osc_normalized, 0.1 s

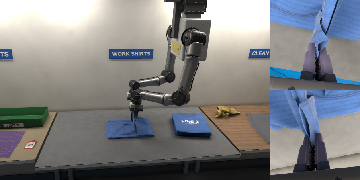R 390 -114 175, 8 0 -100, 100 0 8, 5. L 389 97 175, 7 0 -100, -100 0 -7, 5. Base. Camera 585 1593 944, -12 -93 -35, -99 12 2

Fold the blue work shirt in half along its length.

[0.001, 0.002, 0.002, 0.000, 0.000, 0.000, 1.00, 0.000, 0.000, 0.000, 0.000, 0.000, 0.000, 0.91, 0.000, 0.000, 0.000]
